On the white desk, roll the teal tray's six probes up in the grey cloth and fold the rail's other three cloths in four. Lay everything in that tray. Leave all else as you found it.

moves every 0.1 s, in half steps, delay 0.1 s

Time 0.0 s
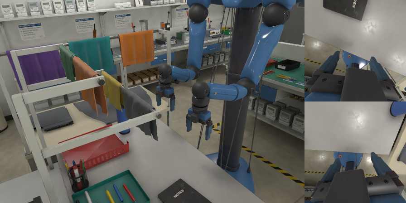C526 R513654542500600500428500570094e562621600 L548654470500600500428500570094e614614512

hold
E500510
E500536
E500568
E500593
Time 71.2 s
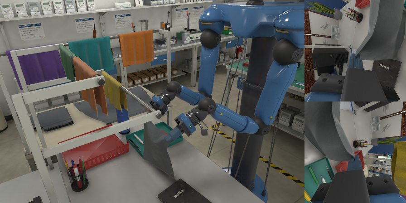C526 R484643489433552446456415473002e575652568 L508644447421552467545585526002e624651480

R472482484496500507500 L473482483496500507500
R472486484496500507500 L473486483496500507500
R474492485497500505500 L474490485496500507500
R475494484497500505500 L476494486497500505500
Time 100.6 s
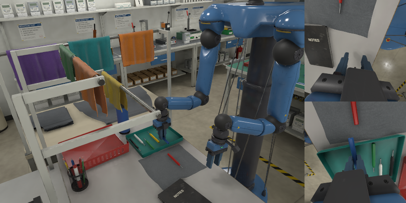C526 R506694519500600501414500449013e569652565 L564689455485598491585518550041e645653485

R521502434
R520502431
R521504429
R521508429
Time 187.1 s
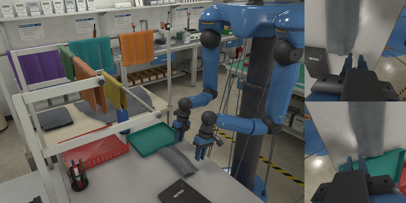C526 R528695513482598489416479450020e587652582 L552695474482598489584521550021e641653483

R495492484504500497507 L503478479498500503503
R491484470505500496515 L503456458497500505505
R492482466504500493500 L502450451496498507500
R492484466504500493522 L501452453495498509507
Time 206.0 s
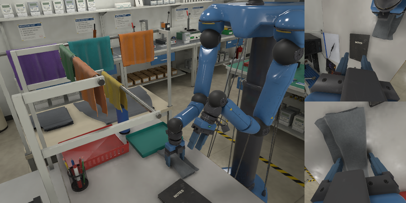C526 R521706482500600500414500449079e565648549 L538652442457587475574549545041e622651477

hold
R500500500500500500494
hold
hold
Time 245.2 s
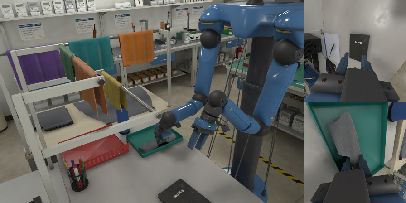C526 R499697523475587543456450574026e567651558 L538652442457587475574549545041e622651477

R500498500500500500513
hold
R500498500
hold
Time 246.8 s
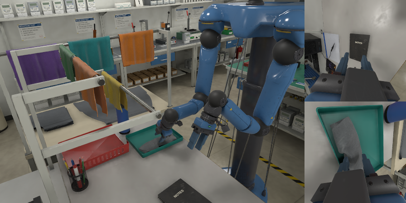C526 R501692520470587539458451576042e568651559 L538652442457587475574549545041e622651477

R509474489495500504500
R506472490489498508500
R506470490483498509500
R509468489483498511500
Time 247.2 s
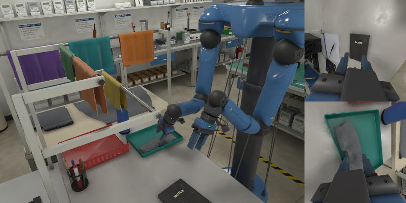C526 R502686518466588534460454579042e570651560 L538652442457587475574549545041e622651477

R510466490483498511500
R511464492483498511500
R511462492483496511500
R512460491483496511500
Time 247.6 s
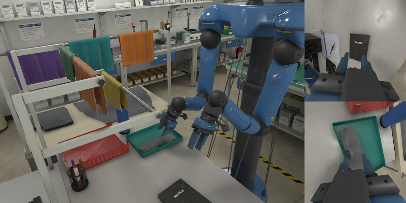C526 R504679516458588522462462584042e574652564 L538652442457587475574549545041e622651477

R511462492483498509500
R506476497
hold
R500500500500500500500
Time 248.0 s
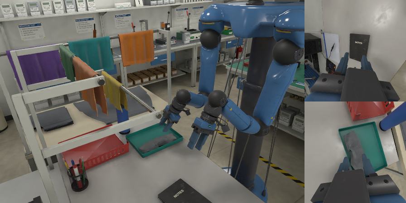C526 R507671514453587511463469587042e576653567 L538652442457587475574549545041e622651477

hold
L500498500
R500492500e500492500 L500492500e500492500
R500480500e500482500 L500480500e500482500
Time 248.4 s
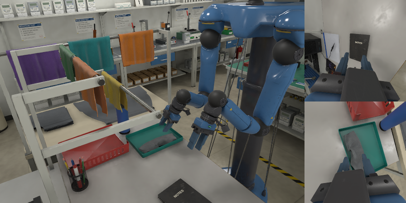C526 R507671514453587511463469587042e576653568 L538652442457587475574549545041e622651477

R500468500e500468500 L500470500e502468501
R500460500e500460500 L502460501e500460500
R500450500e499458497 L502450501e497456498
R502448501e497458496 L500446500e492456498
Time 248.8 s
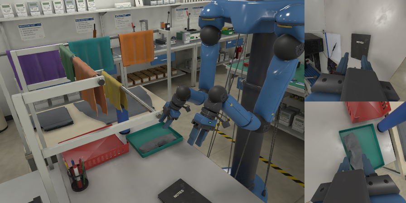C526 R506665514453587511463469587042e576646567 L538645442457587475574549545041e622644477

R502454501e500458500 L500454500e497458498
R500458500e500460500 L500460500e500460500
R500460500e500460500 L500460500e500460500
R500458500e500460500 L500458500e500460500
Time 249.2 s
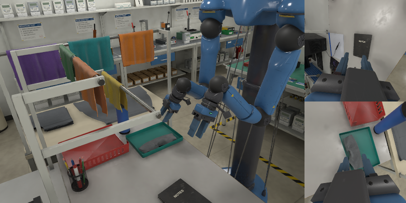C526 R507654514453587511462469587042e576637567 L538635442457587475574549545041e621635477

R500462500e502460501 L502462501e502460501
R500462500e500460500 L502462501e502460501
R500460500e500460500 L500460500e500460500
R500458500e500460500 L500458500e498460499
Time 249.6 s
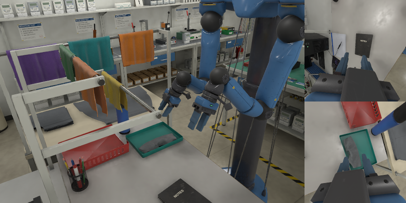C526 R507646514453587511463469587042e576628567 L538626442457587475574549545041e621626477

R500460500e500460500 L500460500e500460500
R500460500e500460500 L500460500e500460500
R500462500e502460501 L500462500e502460501
R500462500e502460501 L500462500e502460501
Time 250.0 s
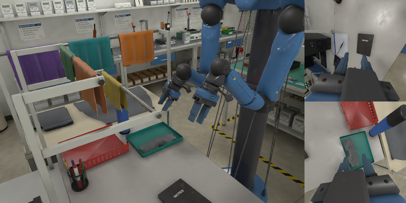C526 R507637514453587511463469587042e576620567 L538617442457587475574549545041e621617477

R500468500e503460504 L500468500e506460501
R500478500e504468505 L502478501e508470502
Le505486503
R502498501 L500498500
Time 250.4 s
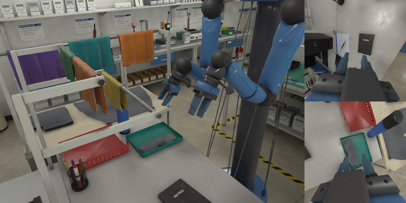C526 R506630514453587511463469587042e576611567 L538610442457587475574549545041e622609477

hold
hold
hold
R502484492502484505500 L497488501498500503500
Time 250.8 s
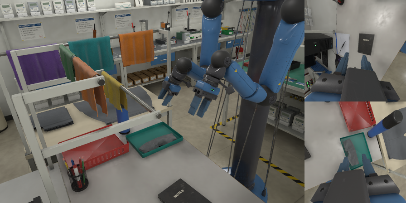C526 R507630514453587511463469587042e576611568 L538610442457587475574549545041e622609477

R503470486504470509503 L496478503495500509503
R503464481504464509500 L496474503494500510500
R502462480504464509504 L496474503493500508504
R500460479504464509500 L495474502493500508500
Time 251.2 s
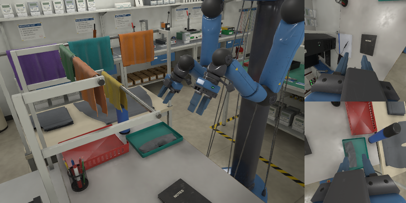C526 R507625511447585504449464578042e577611569 L537607442453584473572554544044e622609477

R499460477504462509500 L492472502494500510500
R497458476504462509500 L491470500494500510500
R497456476506464510500 L494468499495500509503
R497454476504464509500 L494464499495500509500
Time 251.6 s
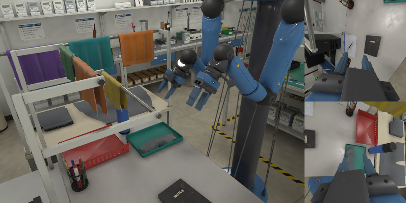C526 R507616507442581491432458560046e578611569 L536601443447579469568561541045e622609478

R497452476504464509503 L493464501493500508500
R496450475503464511500 L491464500493500508500
R497450473503464511505 L491464500494500510500
R497448473504464509500 L491464500494500510500
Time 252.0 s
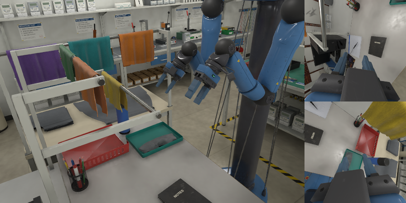C526 R506606501440577477422451538046e576611566 L534593442443574466564567538048e619608477

R497446473506466510500 L490462497495500509504
R494444474510470515500 L489458496495500509500
R492440473512476520503 L489456496495500509506
R490434469512480523500 L487454495493500508500
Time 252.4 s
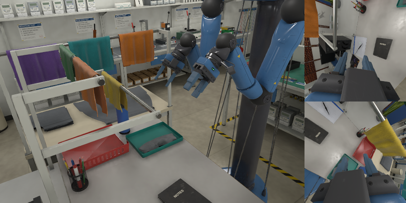C526 R505594495441573466420442515051e571610560 L532584442437569463559573535048e615608477

R488430468514480524500 L484450491494500506509
R484426466515480522500 L480448491496500507500
R481424464515480522504 L478446490495500509500
R478426465514478524500 L476446489495500509500
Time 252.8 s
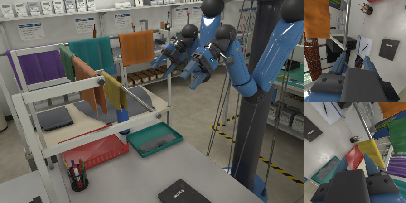C526 R503579488435566463430429496054e564606548 L528574440434564460555577532057e607605475

R480430466514478524500 L476446486495500509503
R476432469514480524500 L476448486495500509500
R475438470513482521500 L475450488496500507500
R473442474508488511500 L473452487499500502500
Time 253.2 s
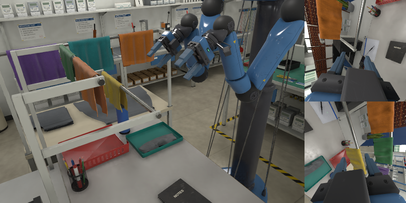C526 R498563481430558459446419477058e558600535 L523562438430558458550582530060e598600472

R471446475504496500503 L470452484502500497500
R467448473503500495500 L465450481503500495500
R464450471503500495500 L462450479503500495500
R464452471503500495500 L460452478503500495500
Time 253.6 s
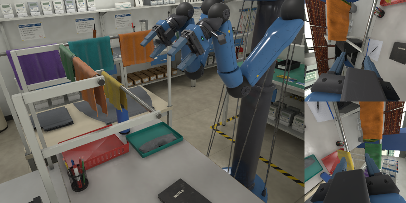C526 R492551475430558459450419470058e549591524 L516551434431559458550581530060e586591467

R463454472503500495500 L458452477503500495500
R462458474503500495500 L458456477503500495500
R462464474503500495500 L458462477503500495500
R463474475503500495500 L460474478503500495500
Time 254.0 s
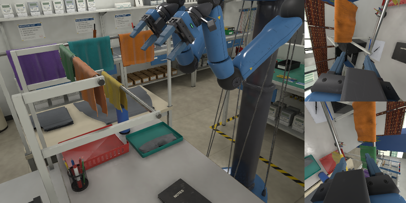C526 R483541468433562460447422468061e540579516 L507541429433563460554578532060e574579462

R463484475503500495500 L460482478505500496500
R462492477503500495500 L462490477505500496500
R462496477504500493500 L462496477503500495500
R464496478504498493500 L464498478504500493500
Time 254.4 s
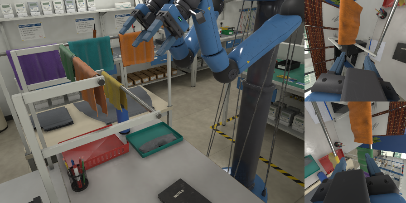C526 R474537463435566462443425466061e534570513 L498537424436567462557574535060e568570458

R465496481504500493500 L465498481504500493500
R465498481504500493500 L465498481503500495500
R463498480504500493500 L464498478504500493500
R466498479503500495500 L464498478504500493500
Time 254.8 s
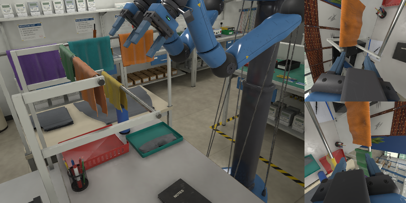C526 R466537458440571464439430463061e529563511 L490537419440571464561570537060e565563455

R466498479504500493500 L466498479504500493500
R466500479504500493500 L466498479504500493500
R466500479504500493500 L466498479506500494500
R466500479504500493500 L467500482506500494500
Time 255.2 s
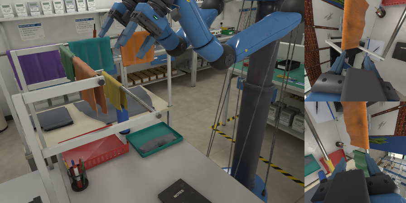C526 R458537453444576467435435461061e524555510 L482537414444576466565565539060e562554452

R465496481504500493500 L467498482503500495500
R467498482504500493500 L466498479504500493500
R467498482503500495500 L466498479504500493500
R466498479503500495500 L467498482504500493500
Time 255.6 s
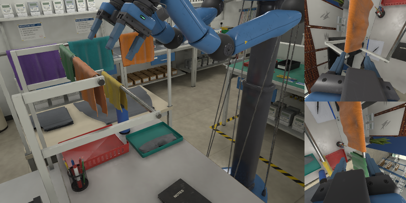C526 R451537448448580470431440459061e520545509 L474537409449580469568560541060e559544450

R469500481504500493500 L469500483503500495500
R483500490 L482498488502500497500
hold
hold
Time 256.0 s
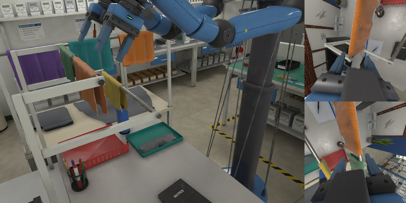C526 R444537445452583472429444458061e518535508 L467537405452583471571556543060e557533448

R503496499
hold
hold
R490506492497500501497 L491508495499500502500
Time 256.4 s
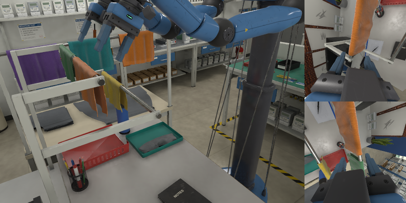C526 R444537445451583472429444458061e518535508 L468537406452583471571556543060e557532448

R482512488496498503500 L483514490498500503497
R478514486498498503500 L480514487497500505500
R478512486498500503500 L482512488497502505500
R482512488498500503500 L483514489497502505500
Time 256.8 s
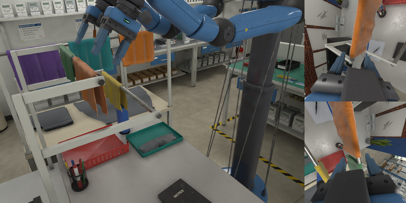C526 R441539442451582470430442458061e517534508 L465540404450582470570558542060e557532448

R485514490498500503496 L485514490
R487514490 L486514492499500502497
R488514493 L488514493
R488514493 L488516493
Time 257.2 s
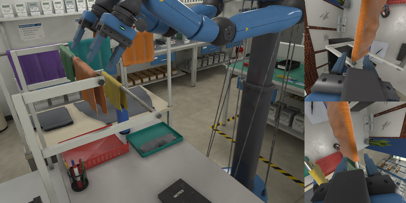C526 R437543439449580469431440459054e517533508 L461543401448580469569560541054e557531448

R488516493 L490516494
R490516494 L490516494
R491516495 L490514494
R491516495 L491514495
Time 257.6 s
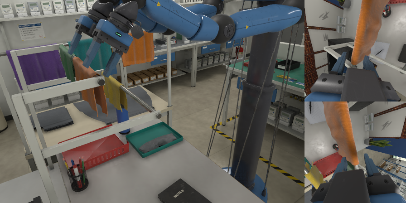C526 R435546438449580469431440459054e516531508 L458547400448580469569560541054e557529447

R493514496499500502500 L495514497
R497508498 L497508498
hold
hold
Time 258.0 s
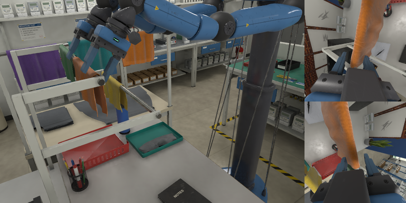C526 R433549437448580469432440459054e516530509 L457550399448580469569560541054e557527447

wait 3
R502498501
hold
L501498503
hold
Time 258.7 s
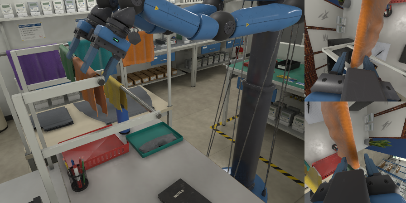C526 R433549437448580469432440459054e516530509 L457550399448580469569560541054e557527447

hold
R502500501500500500496 L503500499500498500496
hold
hold
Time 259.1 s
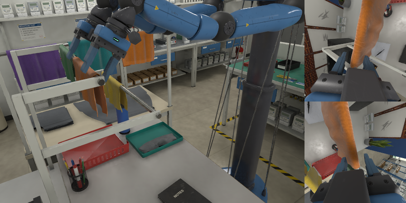C526 R433549437448580469432440459054e516530509 L457549399448580469568560541054e557527447

R500498500500500500496 L501500498500500500496
L502500501500500500496
R502498501500500500496 L502498501500500500496
L502498501500500500496
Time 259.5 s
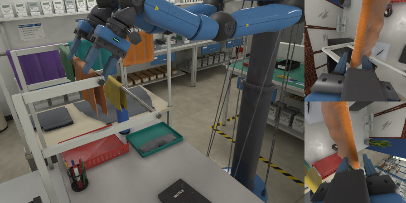C526 R433549437449580469432440459042e516530509 L457550399448580469568560541044e557528447

R500500500500500500496 L500498500500500500496
R500500500 L500500500500500500496
R502498501500500500496 L500500500500500500496
L502498501500500500496
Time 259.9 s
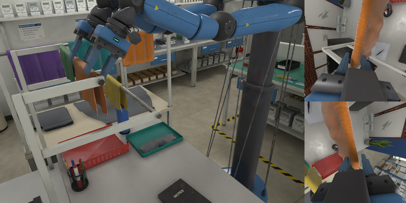C526 R433549437449580469432440459034e516530509 L457550399449580469568560541036e557527447

R500500500500500500496 L502498501500500500496
L502500501500500500496
R502498501500500500496 L500500500500500500496
R502498501 L500498500500500500496
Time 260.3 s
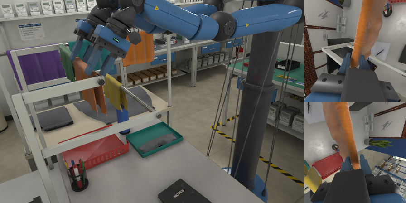C526 R433549437449580469431440459027e516530509 L457550399449580469568560541028e557527447

R500498500500500500496 L502498501499500502496
L502498501499500502496
R500496500500500500496 L500500500500500500496
L500500500
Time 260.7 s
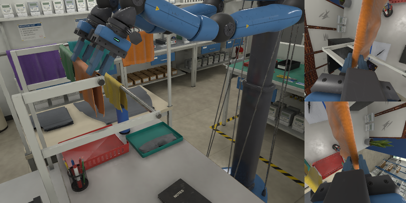C526 R433550437449580469431440459022e516530509 L457549399448579469568561541022e557528447

R498498499499500502496 L500500500500500500496
hold
hold
R498496499
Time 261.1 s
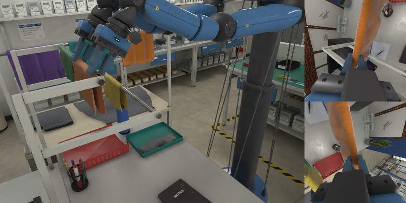C526 R433549437449580469431440459021e516530509 L457549399448579469568561541021e557528447

L500500500
hold
R500494500 L502498501
hold
R500492500 L502498501
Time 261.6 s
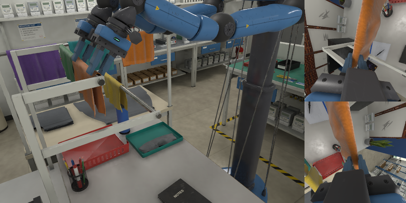C526 R434549437449580469431440459021e516530509 L457549399448579469568561541021e557529447

R502492501 L503496502
R502490501
R503490502 L503494502
R503488502 L505492503
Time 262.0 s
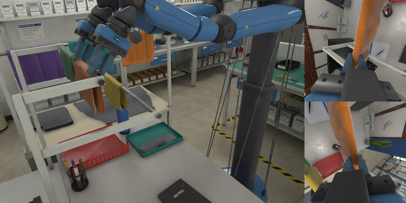C526 R434549437449580469431441459021e516531509 L457549399448580469568561541021e557529447

R503488502 L505492503
R503488502 L505492503500500500496
R503488502 L503494502
R502492501499500502506 L502496501500500500496
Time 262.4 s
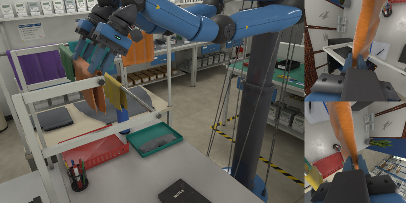C526 R434548438449580469431441459020e516531509 L458548399448580469568560541018e557529447

R500498500500500500506 L502498501
R500502500 L500498500500500500496
R502498501500500500506 L501498503
R501496503500500500506 L503496504500500500497
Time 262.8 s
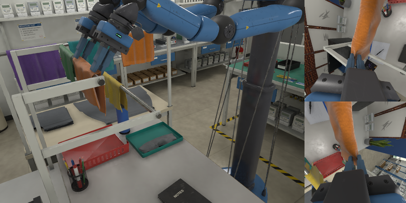C526 R435547438449580469431440459014e516531508 L459547400448580469568561541010e557530447

R501496503500500500506 L503496502
R502494501500500500506 L503494502500500500497
R503496502500500500506 L503496502
R505494503500500500506 L503496502
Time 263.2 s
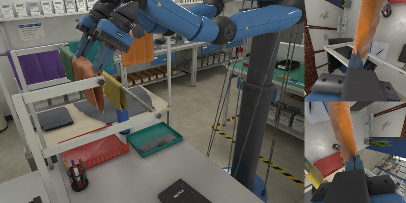C526 R435546438449580469431440459008e516532508 L459546400448580469568561541003e557531448

R505494503500500500506 L503494502
R503494502500500500506 L503492502
R502498501500500500506 L503494502500500500506
L502498501
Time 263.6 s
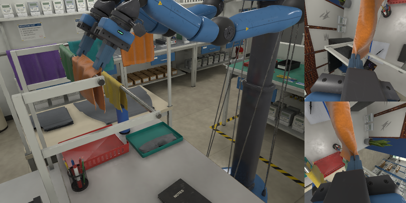C526 R436544439449580469431440459003e517533508 L460545401448580469568561541003e557531448

hold
hold
hold
hold
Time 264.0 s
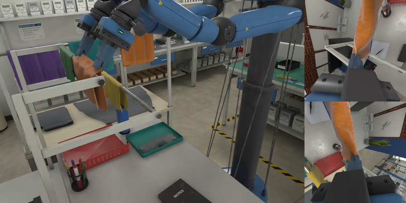C526 R436544439449580469432440459003e517533508 L460545401448580469568561541003e557531448

hold
hold
hold
hold
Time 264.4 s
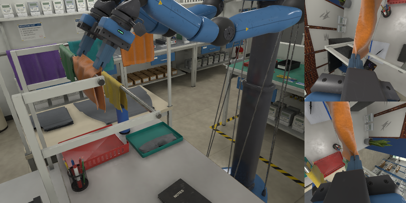C526 R436544439449580469432440459003e517533508 L460545401448580469568561541003e557531448

hold
hold
hold
hold
